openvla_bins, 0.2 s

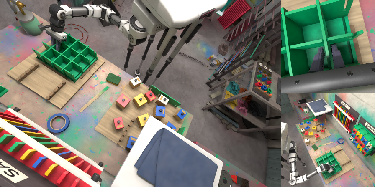R -562 -303 847, -44 69 58, -84 -54 0, 20. Base. Camera 1753, 22 -35 -91

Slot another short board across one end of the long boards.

130 124 118 128 128 128 47 128 128 128
